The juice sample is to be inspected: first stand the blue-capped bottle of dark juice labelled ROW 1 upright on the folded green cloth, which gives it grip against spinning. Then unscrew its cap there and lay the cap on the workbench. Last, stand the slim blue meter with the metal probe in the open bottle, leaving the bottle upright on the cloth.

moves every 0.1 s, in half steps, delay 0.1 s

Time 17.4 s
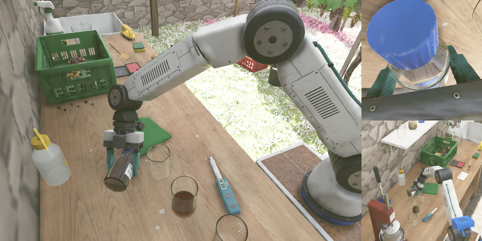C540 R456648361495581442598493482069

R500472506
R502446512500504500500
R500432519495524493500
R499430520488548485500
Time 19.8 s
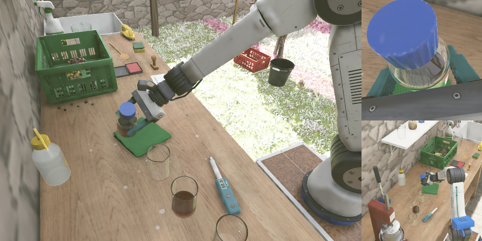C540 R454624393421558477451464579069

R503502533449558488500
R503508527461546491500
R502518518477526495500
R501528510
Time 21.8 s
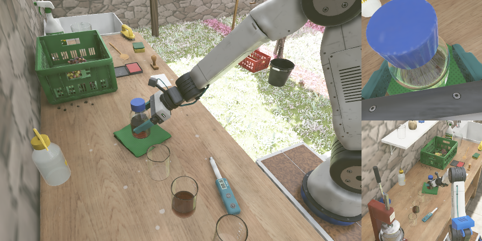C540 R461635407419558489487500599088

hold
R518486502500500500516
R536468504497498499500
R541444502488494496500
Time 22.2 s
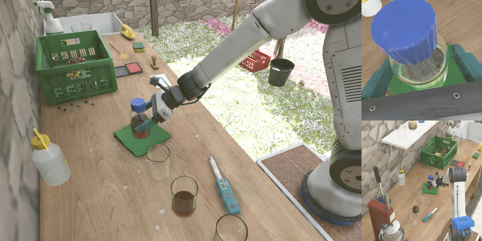C540 R464633408419558489487500599088

R536428500477488489500
R524428496472484476500
R514440493472482463500
R511450494481484452500
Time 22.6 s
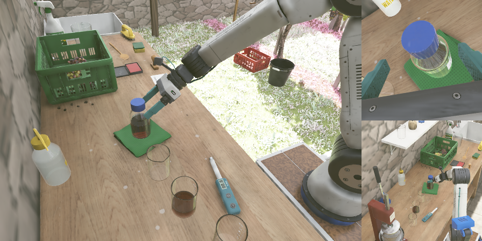C540 R470618407429564471479519596104

R508460497493490445500
R502470499505498443500
R499478503516506443460
R491488505524512447460
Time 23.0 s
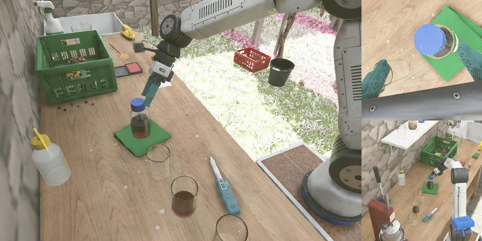C540 R471610406461586466485530594104

R485494505529514451460
R480498505532516459500
R478500504531518468460
R480504503524514479460
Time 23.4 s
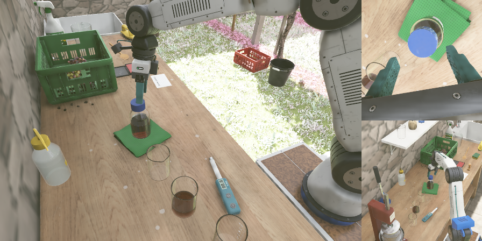C540 R468608408491599489504511599064

R484504502517508488464
R492502501508504493500
R497502499503502497500
hold
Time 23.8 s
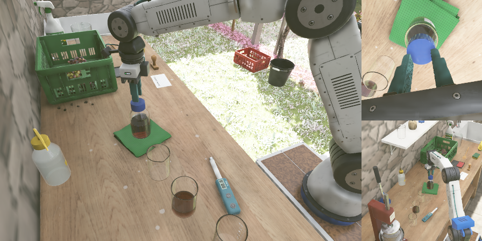C540 R465609408501600500511500599028

hold
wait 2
R502512499
R502524499
R500524500
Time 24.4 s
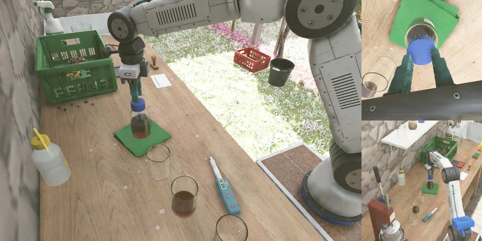C540 R465610408500600500511500599028

R500520500
R500520500
R500526500500500500500
R500528500
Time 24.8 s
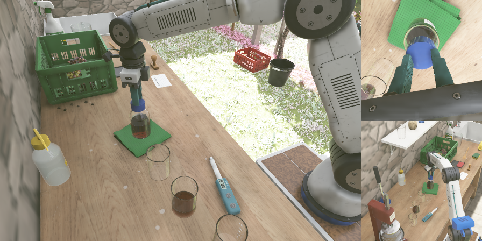C540 R465613408500600500511500599028

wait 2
R500540500
R500550500500496500500
R500552500499480498500
R500552500499460498500
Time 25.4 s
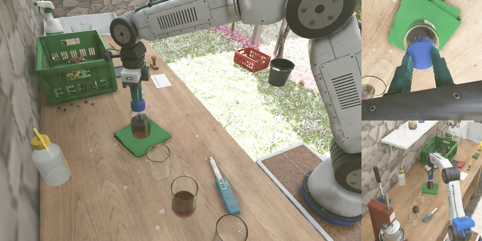C540 R465613408499600500508500600028

R500552500499440498500
R500552500499424498500
R500552500499410498500
R500552500500400500500
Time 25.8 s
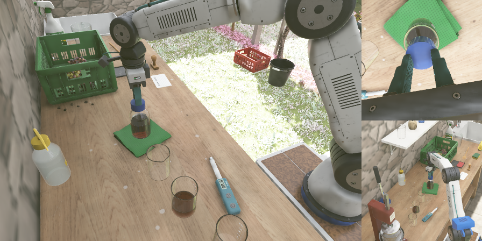C540 R465613408499600500461500592028

R502552499500396500500
R502552499501396497500
R502550499501396497500
R502548499500396500500
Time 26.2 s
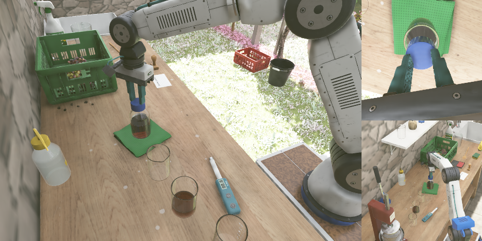C540 R465612408500600500408500539028

R502546499500398500500
R502546499502398499500
R502544499500396500500
R502542499499396498500
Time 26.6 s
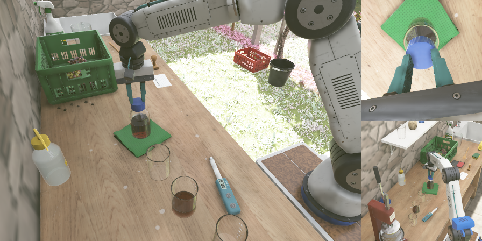C540 R465612408499600500407499463028

R502540499499396498500
R502538499500396500500
R502538499500398500500
R503536501499398498500
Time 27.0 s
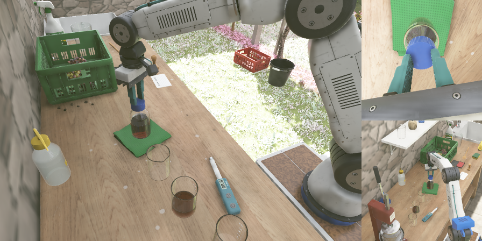C540 R465612408499600500461500408028

R503534501499396498500
R503532501500396500500
R503532501502398499500
R503532501501398497500
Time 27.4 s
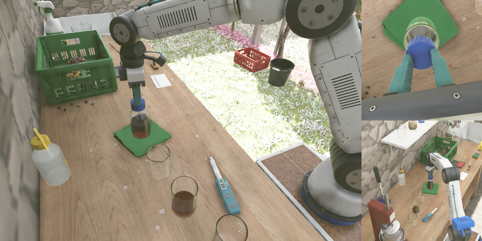C540 R465612408499600500537500407028

R503532501501396497500
R503532501500396500500
R501532502500398500500
R501532502502398499500
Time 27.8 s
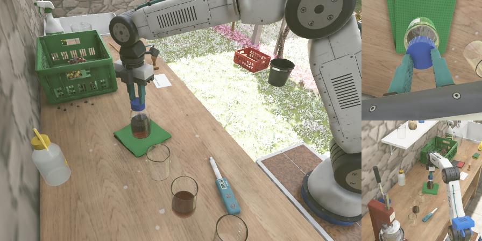C540 R465612408499600499592500460028

R501532502502396499500
R501532502500396500500
R501532502500396500500
R500532500500400500500
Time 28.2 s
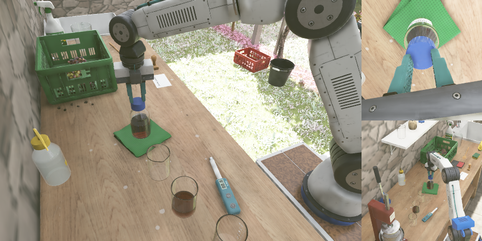C540 R465612408500600500593500536028

R500532500500414500500
R500532500500432500500
R500532500500460500500
hold
